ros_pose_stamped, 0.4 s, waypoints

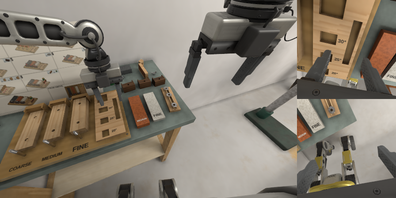R 303 -172 225, 0 0 -100, 0 -100 0, 110. L 395 108 81, -19 -5 -98, 26 -97 0, 56. Base. Head -5 48. Camera 118 -7 382, 66 -6 -75, -9 -100 0
right_pose: {position: {x: 0.3029, y: -0.1715, z: 0.2250}, orientation: {x: 1.000, y: -0.001, z: 0.000, w: 0.000}}
right_gripper: {position: 0.1100}
left_pose: {position: {x: 0.3946, y: 0.1079, z: 0.0811}, orientation: {x: 0.987, y: 0.129, z: -0.096, w: 0.011}}
left_gripper: {position: 0.0562}
base: {forward: 0.0000, left: 0.0000, turn_left: 0.000}
head: {pan: -0.087, tilt: 0.843}

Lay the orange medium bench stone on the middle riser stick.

right_pose: {position: {x: 0.3029, y: -0.1716, z: 0.2250}, orientation: {x: 1.000, y: -0.001, z: 0.000, w: 0.000}}
left_pose: {position: {x: 0.3836, y: 0.0164, z: 0.0650}, orientation: {x: 0.992, y: 0.129, z: -0.005, w: -0.002}}
base: {forward: 0.0000, left: 0.0001, turn_left: 0.000}
